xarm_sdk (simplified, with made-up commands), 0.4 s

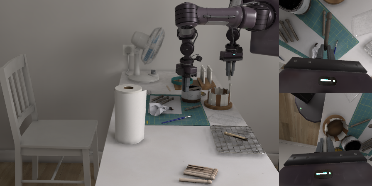R 275 -32 174, 0 1 -100, 59 81 1, 12. L 398 216 127, 0 0 -100, -94 35 0, 11. Base. Camera -503 1811 687, 57 -76 -31, -80 -60 0
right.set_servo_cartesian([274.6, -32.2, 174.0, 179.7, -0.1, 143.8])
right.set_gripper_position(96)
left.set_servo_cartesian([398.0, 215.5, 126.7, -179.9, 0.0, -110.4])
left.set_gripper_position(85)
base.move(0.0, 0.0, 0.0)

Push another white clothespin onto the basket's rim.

right.set_servo_cartesian([275.5, -31.7, 165.3, 179.7, 0.0, 143.8])
right.set_gripper_position(3)
left.set_servo_cartesian([398.0, 215.6, 126.7, -179.9, 0.0, -110.4])
left.set_gripper_position(0)
base.move(0.2, 0.0, 0.0)
